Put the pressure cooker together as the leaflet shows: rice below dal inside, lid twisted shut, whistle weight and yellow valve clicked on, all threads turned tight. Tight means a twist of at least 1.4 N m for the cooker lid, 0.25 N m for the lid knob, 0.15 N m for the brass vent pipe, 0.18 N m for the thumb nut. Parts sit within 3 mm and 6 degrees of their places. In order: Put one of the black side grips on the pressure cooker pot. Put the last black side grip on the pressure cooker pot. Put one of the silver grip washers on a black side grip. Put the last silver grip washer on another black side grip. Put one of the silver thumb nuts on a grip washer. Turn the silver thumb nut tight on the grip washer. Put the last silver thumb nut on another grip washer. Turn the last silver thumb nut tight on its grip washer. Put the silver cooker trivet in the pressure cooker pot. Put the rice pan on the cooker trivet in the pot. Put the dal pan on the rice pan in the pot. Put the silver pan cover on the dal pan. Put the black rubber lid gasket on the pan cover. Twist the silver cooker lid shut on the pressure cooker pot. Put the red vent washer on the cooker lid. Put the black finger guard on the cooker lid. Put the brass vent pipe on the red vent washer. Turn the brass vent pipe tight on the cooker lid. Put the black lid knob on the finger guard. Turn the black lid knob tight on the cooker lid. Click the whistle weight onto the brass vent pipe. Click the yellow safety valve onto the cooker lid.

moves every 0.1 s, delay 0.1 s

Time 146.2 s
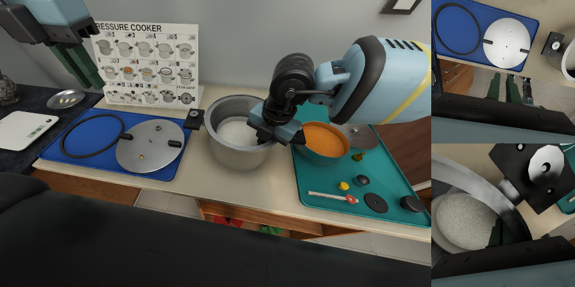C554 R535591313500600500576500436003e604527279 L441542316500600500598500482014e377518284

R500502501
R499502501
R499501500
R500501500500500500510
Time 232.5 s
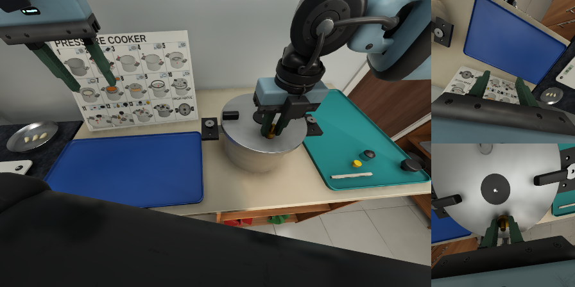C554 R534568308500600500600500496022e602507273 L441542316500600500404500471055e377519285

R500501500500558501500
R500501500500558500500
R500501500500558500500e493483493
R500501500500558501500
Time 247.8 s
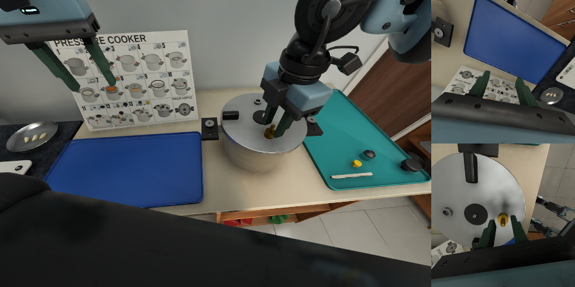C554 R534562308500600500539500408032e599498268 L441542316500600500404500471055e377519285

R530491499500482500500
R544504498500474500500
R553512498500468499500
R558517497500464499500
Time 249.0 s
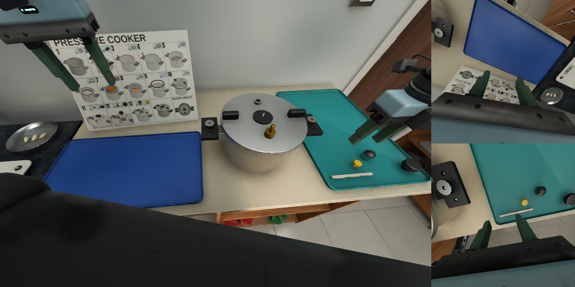C554 R597574305500600500599500515052e636523239 L441542316500600500404500471055e377519285

R559519498500463499500e509513479
R559519498500463499500e508514481
R560519497500462499500e506513484
R559519497500463499500e504510489
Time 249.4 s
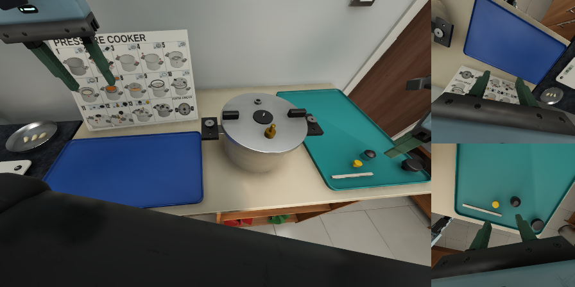C554 R623582304500600500577501564052e641530230 L441542316500600500404500471055e377519285

R555518498500466499500e503509494
R544514499500472499500e501506498
R532510499500479499500e500502500
R520506500500487499500
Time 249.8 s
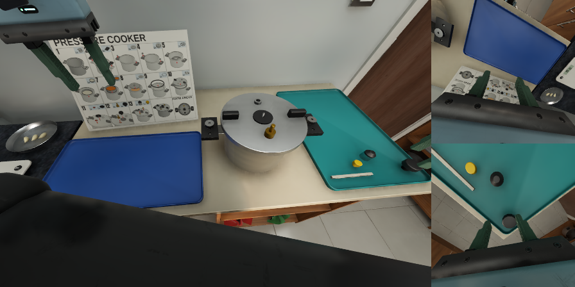C554 R646589303499600500538500592052e642534226 L441542316500600500404500471055e377519285

R511504500500492500500
R505502500500496500500
hold
R501500500
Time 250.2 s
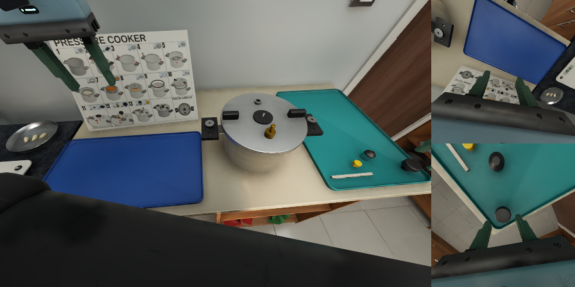C554 R652592303499600500525500597052e642534227 L441542316500600500404500471055e377519285

hold
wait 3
R499506500500497500500
R498513500500494500500
R498519500500494500500
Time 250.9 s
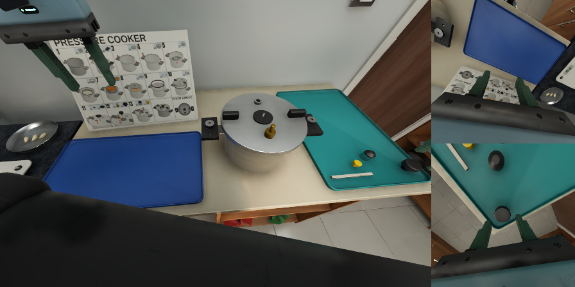C554 R652592303500600500523500597052e642535227 L441542316500600500404500471055e377519285

R498521500500495500500
R499517500
R499510500
R500505500
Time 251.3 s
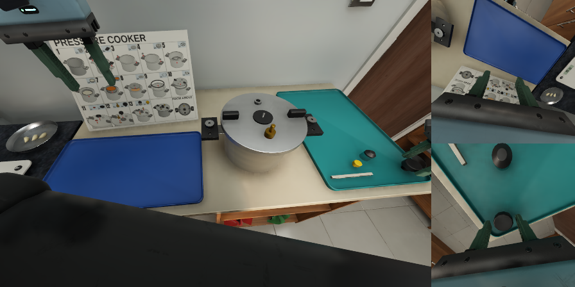C554 R651600303500600500516500599052e642537227 L441542316500600500404500471055e377519285

R500503500
hold
hold
hold
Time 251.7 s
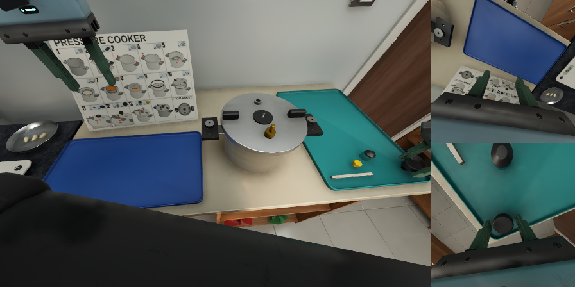C554 R651602303500600500516500599052e642537227 L441542316500600500404500471055e377519285

R500500500500500500460
R500500500500500500460
R500500500500500500460
R500500500500500500490
R500500500500500500490
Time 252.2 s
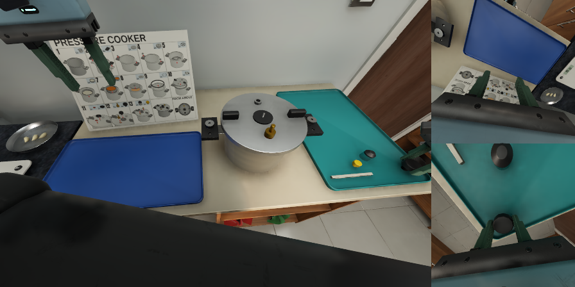C554 R651602303500600500516500599039e642537227 L441542316500600500404500471055e377519285

R500500500500500500490
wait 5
R499492500
R497484501500498500500
R487474503500494500500
R475469506500488500500
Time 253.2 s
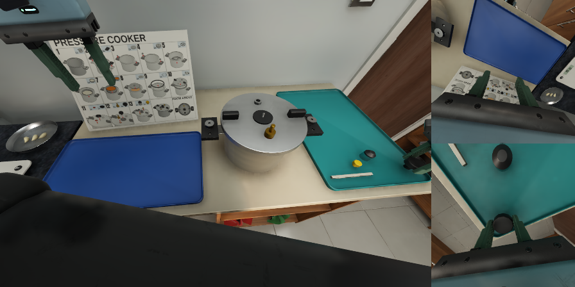C554 R651599303500600500515500599039e642537227 L441542316500600500404500471055e377519285

R460469509500481500500
R448472512500475500500e494486513
R442473512500473500500
R441473513500472500500
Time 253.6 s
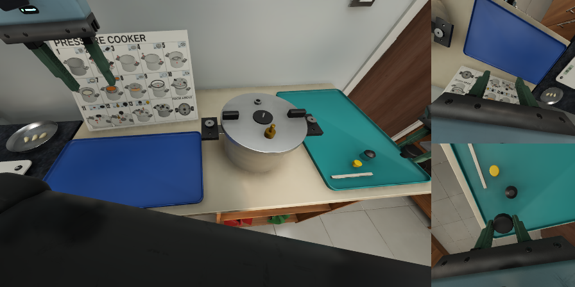C554 R635586307500600500489500599039e641532230 L441542316500600500404500471055e377519285

R442474512499472500500
R442474513499472500500e486482528
R442473513500472500500e483479529
R442473513500472500500
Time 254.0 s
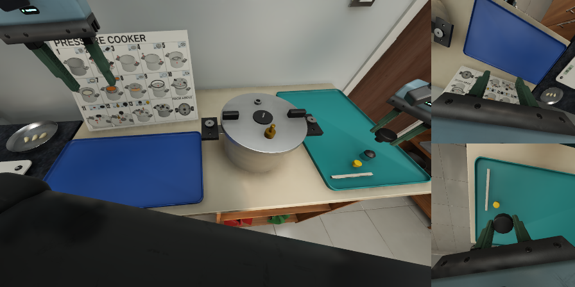C554 R610575312500600500449500586039e636526240 L441542316500600500404500471055e377519285

R441474512500472501500
R441475513499472501500
R441478514500472500500e470483534
R440481514500471500500e466483534
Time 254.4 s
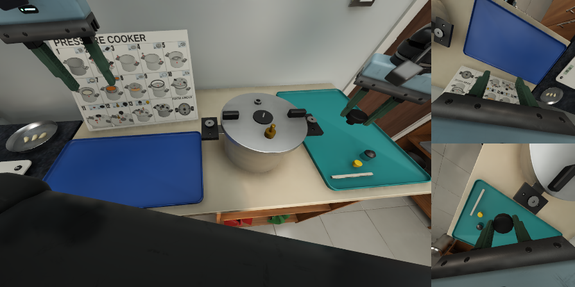C554 R584563318500600500418500558039e626518254 L441542316500600500404500471055e377519285

R438486513500470500500e463487534
R437491513500470500500e460493535
R437496514500470500500e458496533
R439497514500471500500e456497530
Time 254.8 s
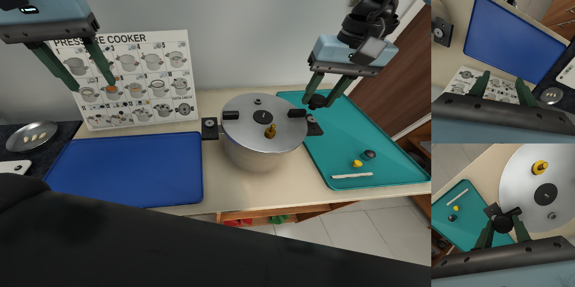C554 R558557323501600500402501517039e611512269 L441542316500600500404500471055e377519285

R449500512500475500500e462500523
R460500509501481501500e470502517
R475499506501488501500e480500510
R487499503500493500500
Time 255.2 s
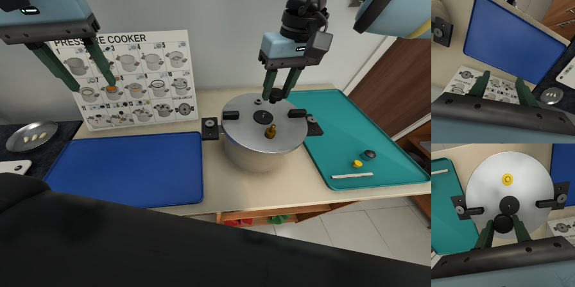C554 R536556328500600500402500480039e594512279 L441542316500600500404500471055e377519284

R494500501500497500500
R497501501
R499500501
R500500500500500500500
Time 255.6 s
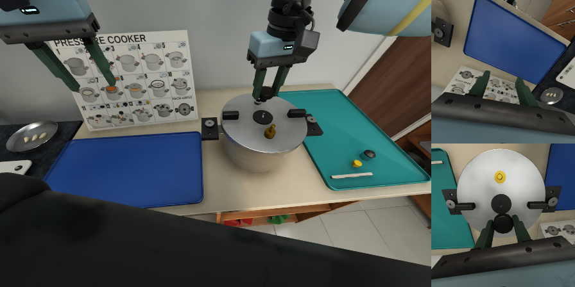C554 R532556329500600500403500474039e591512281 L441542316500600500404500471055e377519285

hold
hold
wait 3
R502504494
R503509489
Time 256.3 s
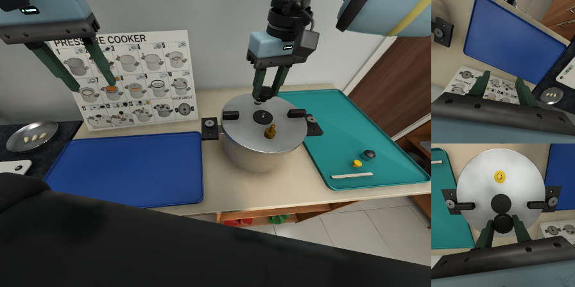C554 R532556329500600500403500474039e590512281 L441542316500600500404500471055e377519285

R504513487
R503513488
R502511493
R500509497
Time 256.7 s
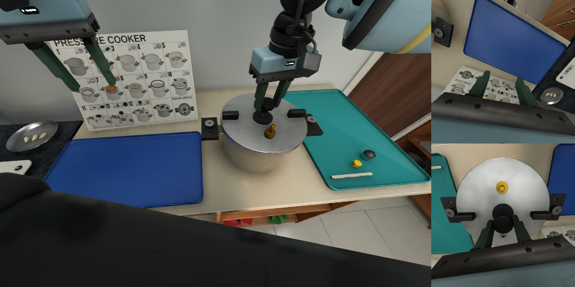C554 R533561324500600500403500474039e595514280 L441542316500600500404500471055e377519285

R500506500
R500503500
hold
R500500500
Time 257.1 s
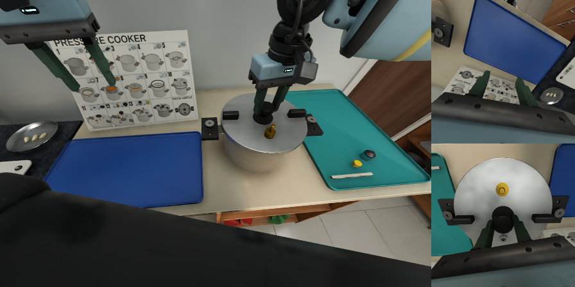C554 R533564324500600500403500474039e596515280 L441542316500600500404500471055e377519285

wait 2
R500503500
R500506500500503500500
R500505500500524501500
R500502500500546500500e497491498
R500502500500557501500
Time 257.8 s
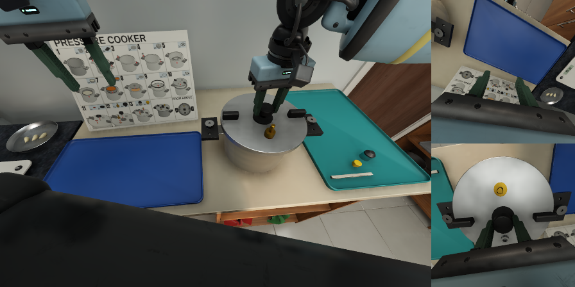C554 R533565324500600500401500488039e596515280 L441542316500600500404500471055e377519285

R500502500500560501500e497487496
R500502500500560501500
R500502500500560501500
R500502500500560501500e498490496
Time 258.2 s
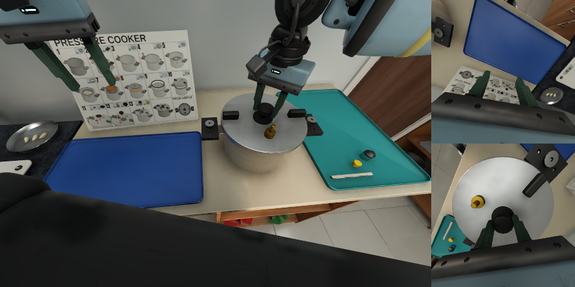C554 R533565324501600500425501566039e595510278 L441542316500600500404500471055e377519285

R500503500500560501500
R500503500501560501500e496487495
R501503500501560501500
R501503500501560500500
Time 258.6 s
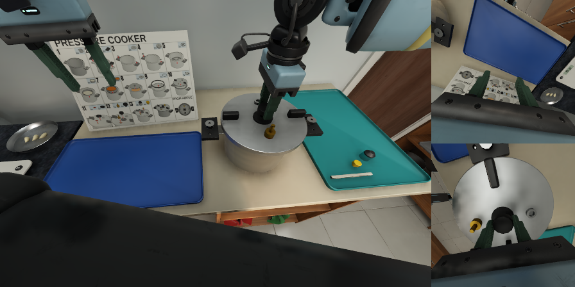C554 R533565324500600499503501600039e593505277 L441542316500600500404500471055e377519285

R501503499500560500500e494486494
R501503499500560500500
R501503499500560500500
R502503499500560500500e491484493
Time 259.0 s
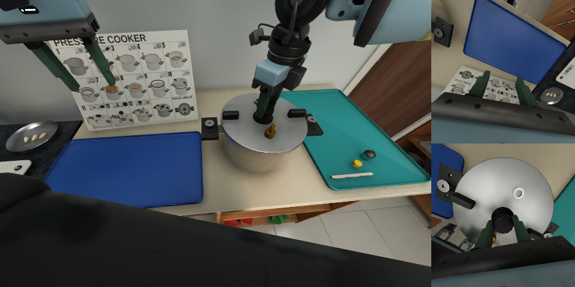C554 R533564324500600500579500562039e591499274 L441542316500600500404500471055e377519285

R502503499500560500500
R502503498499560500500
R502504498499559500500e487485493
R502504498499559500500e485484492
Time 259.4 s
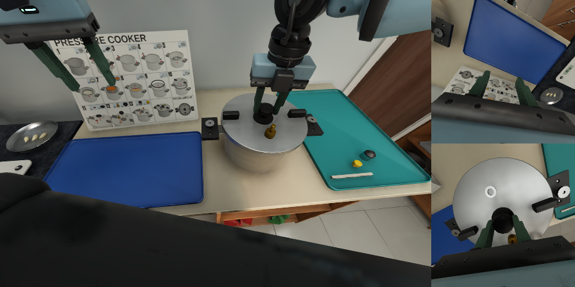C554 R533565324500600501598500479039e587493271 L441542316500600500404500471055e377519285

R502504498500560500500e485484492
R502504498500560500500e484485492
R502504498500561500500e482485491
R502504498500560500500e481486491
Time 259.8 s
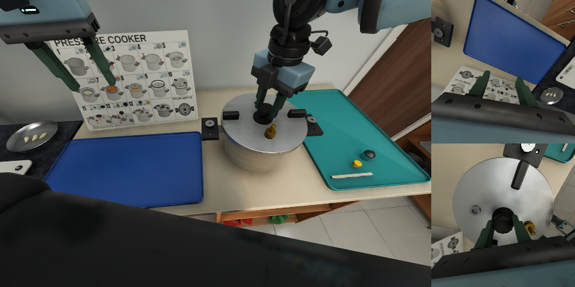C554 R533565324500600500547500411039e580486268 L441542316500600500404500471055e377519285

R502504498500556500500e480487491
R502504498500535500500
hold
R502504498500503499500
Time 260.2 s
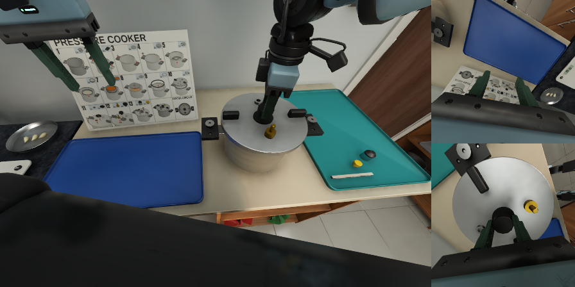C554 R533564324499600500476500403039e573481264 L441542316500600500404500471055e377519285

hold
hold
R502504498500499499513
hold
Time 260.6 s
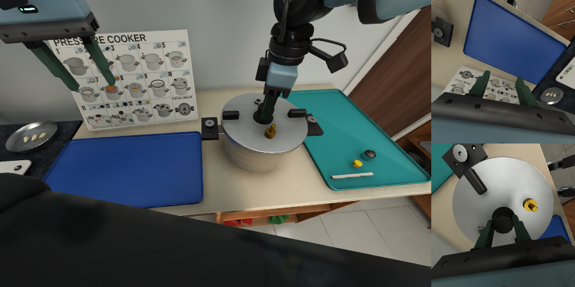C554 R533564324499600500473500404039e572481264 L441542316500600500404500471055e377519285

hold
hold
R499499500500496500500
R499500500500476500500e525516511
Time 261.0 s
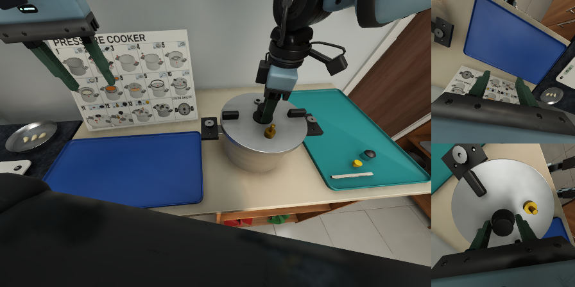C554 R533565324500600500474500404052e572481264 L441542316500600500404500471055e377519285

R499500500500455500500e546536522
R501500502500444500500e547546524
R501499502500443500500
R499499501500443500500
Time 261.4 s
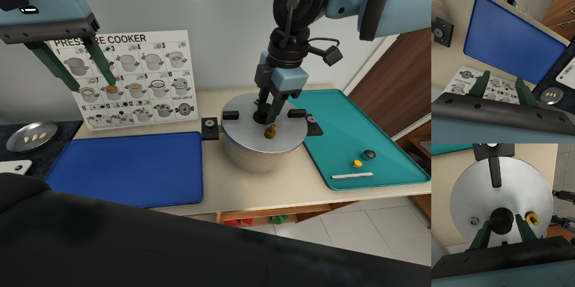C554 R533565324500600500529500404052e586493271 L441542316500600500404500471055e377519285

R498499500500442500500
R499500500500442500500
R500500500500442500500
R500500500500442500500
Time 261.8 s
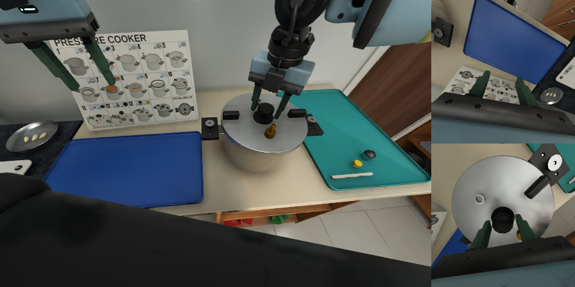C554 R533565324500600500591500458052e592501275 L441542316500600500404500471055e377519285

R500500500500442500500
R500499500500442500500e504509503
R499500500500442499500
R499500500501442499500
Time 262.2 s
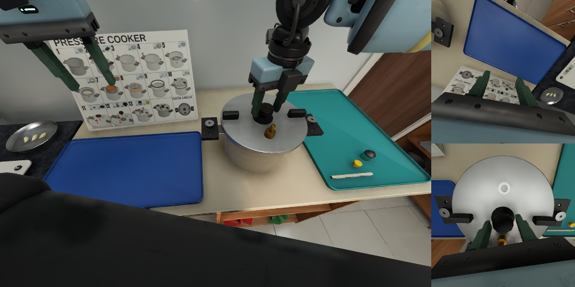C554 R533565324500600500591500541052e594507277 L441542316500600500404500471055e377519285

R499500500500442500500
R500499501500442500500
R500500501500443500500e502509503
R500500500500444499500e499503502
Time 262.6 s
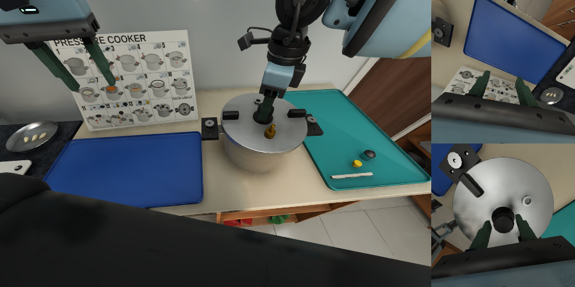C554 R533565324500600500529500596052e595512279 L441542316500600500404500471055e377519285

R500499500500446499500
R500499500500445500500e501506502
R500500500500443500500
R500500500500443499500
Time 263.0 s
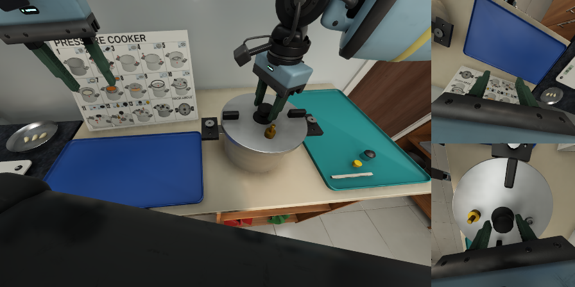C554 R533564324500600500449500586052e596515280 L441542316500600500404500471055e377519285

R499500500500443499460
R499500500500461500460
R500500500500484500460
R499500501500497500490
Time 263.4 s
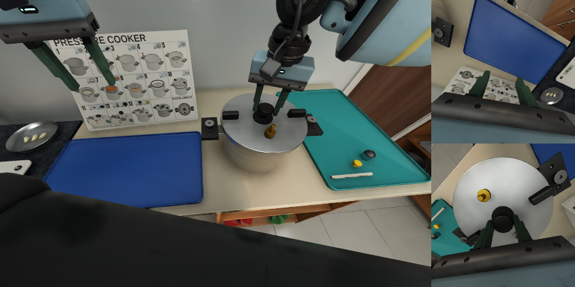C554 R533564324500600500404500529040e596518281 L441542316500600500404500471055e377519285

R499500501500502501490
R499500501500520501490e500494498
R499500501500542501500
R499500501501555501500
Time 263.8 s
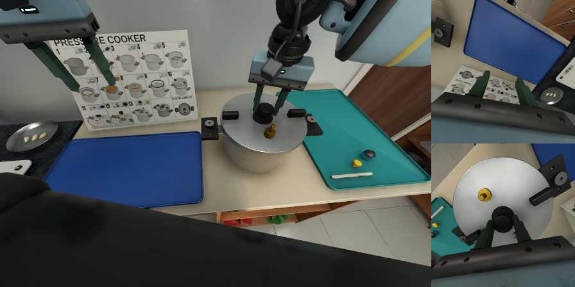C554 R533565324501600500407501537039e596518281 L441542316500600500404500471055e377519285

R499500501501559501500e499489496
R499500500501559501500
R499500500501558501500
R499500500501557501500
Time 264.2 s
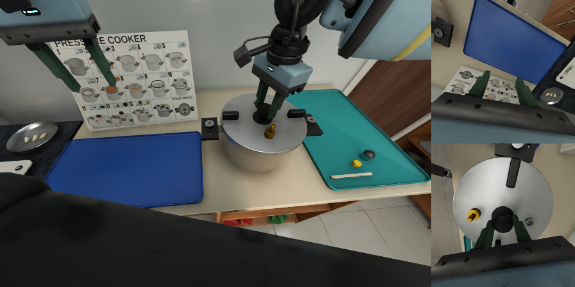C554 R533565324501600499465501594039e595514280 L441542316500600500404500471055e377519285

R500501500501558501500e499488495
R500501500501559501500
R500501500501558501500
R500501500501557500500e497488495
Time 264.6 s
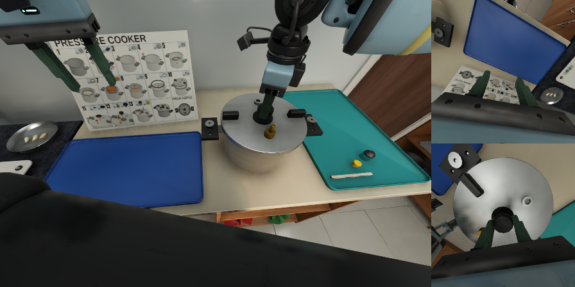C554 R533565324500600499548501588039e594509278 L441542316500600500404500471055e377519285

R500501499500558500500
R500501499500559500500
R500501499500558500500e494485494
R500501499500558500500
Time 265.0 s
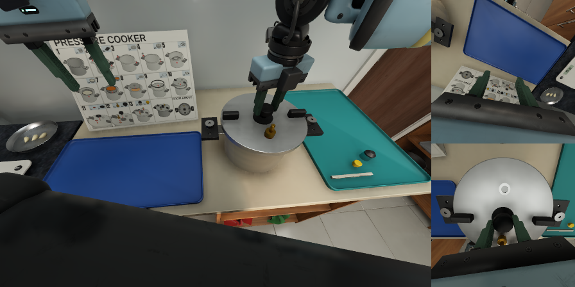C554 R533564324500600500598500522039e593504276 L441542316500600500404500471055e377519285

R499501499500558500500
R499501499500558500500
R499501499500558501500e491485494
R499502499500558501500
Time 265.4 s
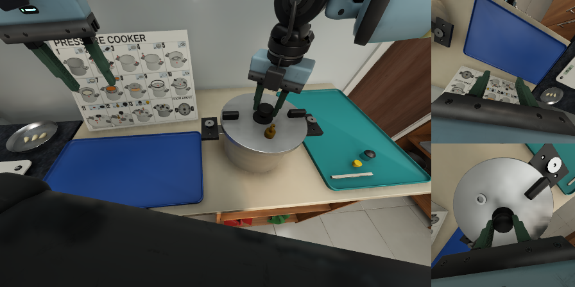C554 R533564324500600500580500441039e590498273 L441542316500600500404500471055e377519285

R500502499500558501500
R500502499500558501500
R500502499500556500500e486484492
R500502499500539500500
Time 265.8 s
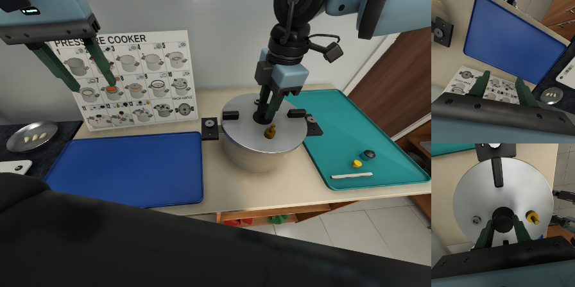C554 R533564324500600500508500400039e585492271 L441542316500600500404500471055e377519285

hold
R500502500500503500500
hold
R500502500500500500513
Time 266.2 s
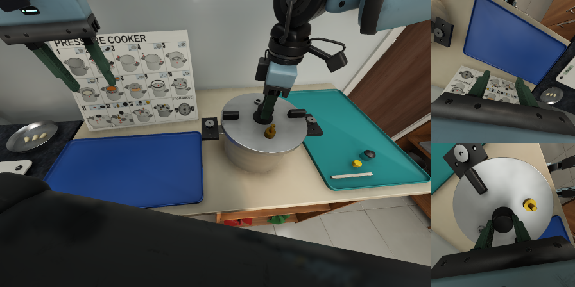C554 R533564324500600500473500404039e583489269 L441542316500600500404500471055e377519285

hold
hold
hold
R500499499501498500500
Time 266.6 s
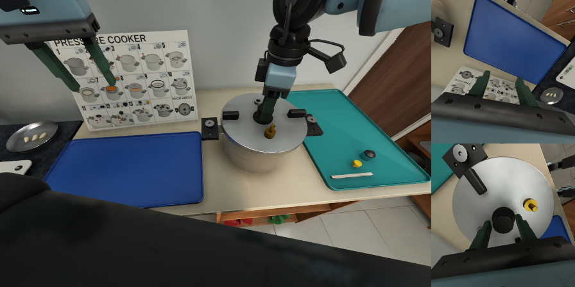C554 R533565324500600500473500404052e582489269 L441542316500600500404500471055e377519285

R499500499500480500500e515517508
R499500500500458500500e523529514
R501501502500445500500
R500499501500442500500
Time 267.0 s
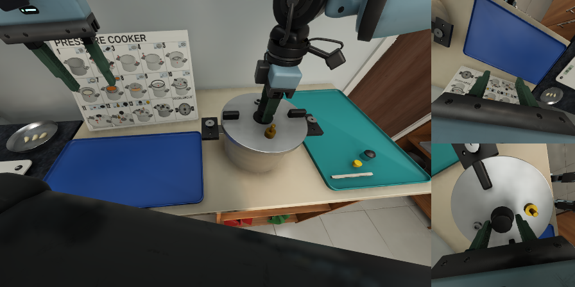C554 R533565324500600500502500400052e588495272 L441542316500600500404500471055e377519285

R499500500500442500500
R499499500501442500500
R500500500501442500500
R500500500500442499500
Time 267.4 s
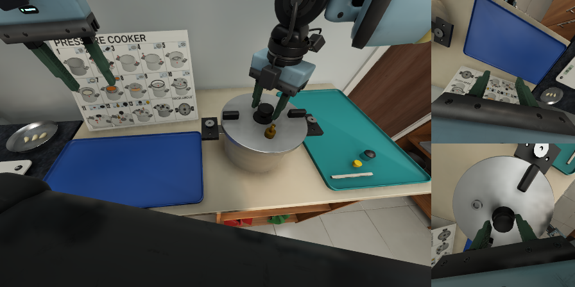C554 R533565324500600500577500436052e592502275 L441542316500600500404500471055e377519285

R500500500500442499500e504511504
R499500500500442500500
R500500500500442500500
R500501500500442499500
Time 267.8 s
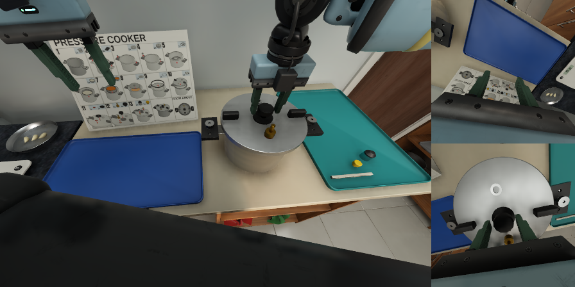C554 R533564324500600500599500516052e594508277 L441542316500600500404500471055e377519285

R500500500500442499500e503508502
R500500500500442500500
R500500500500444500500
R500500500500446499500e501504501
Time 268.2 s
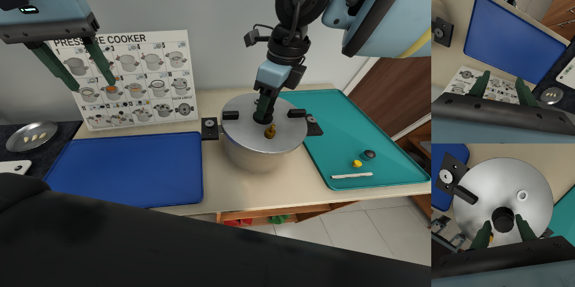C554 R533565324500600500552500586052e595512279 L441542316500600500404500471055e377519285

R500500500500446499500
R499500500500444500500
R500501500500443500500e502510503
R500500501500442499500
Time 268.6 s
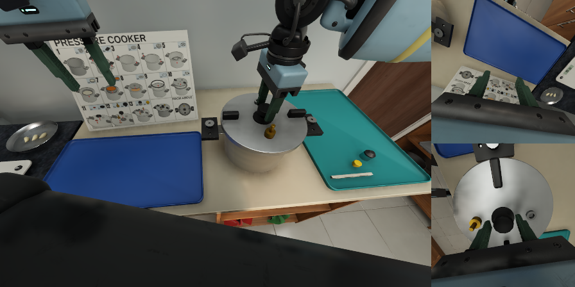C554 R533565324500600500474500597052e596516280 L441542316500600500404500471055e377519285

R500499500500442499500
R500500500500441499460e500506502
R500500500500457500460
R500500500500480500460
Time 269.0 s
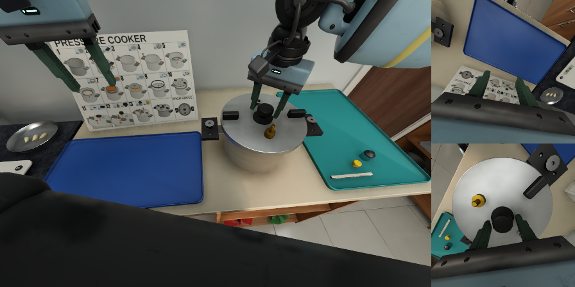C554 R533565324500600500410500543048e596519281 L441542316500600500404500471055e377519285

R499500500500495500490
R499500500500500501490
R499500500500515501490
R499500500500538501500
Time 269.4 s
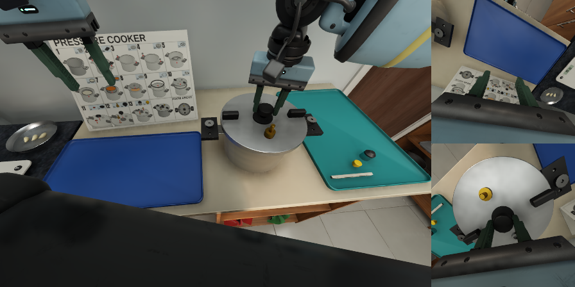C554 R533565324500600500404500527040e596519281 L441542316500600500404500471055e377519285

R499500500500553501500
R499500500500558501500e499490497
R499500500500558501500
R499500500501558501500
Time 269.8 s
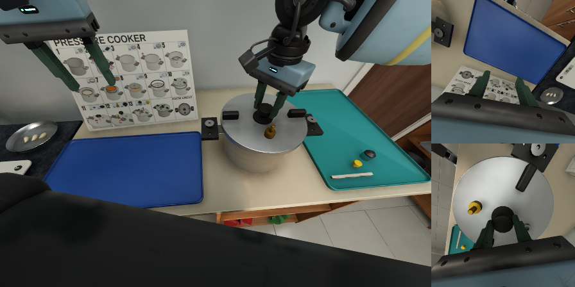C554 R533565324501600500442501581040e595517280 L441542316500600500404500471055e377519285

R499501500501558501500
R499501500501558501500e500489495
R499501500501558501500
R499501500501558501500
